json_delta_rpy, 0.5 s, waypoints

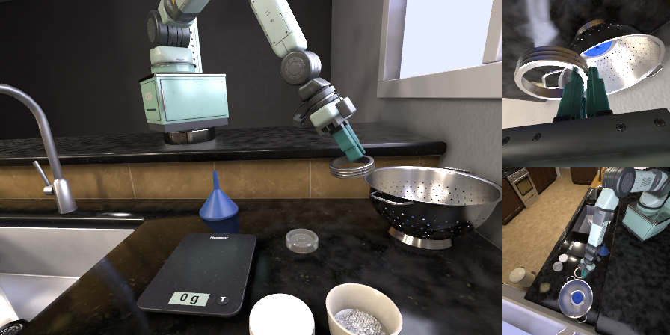R 619 125 187, 47 26 -84, -26 96 15, 9. Camera 909 -370 315, -78 56 -27, 60 80 -6

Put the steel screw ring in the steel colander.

{"arm": {"position": {"x": 68.7, "y": 92.2, "z": -10.0}, "rotation": {"roll": 0.4, "pitch": -0.3, "yaw": 0.1}, "grip": 0.00}}
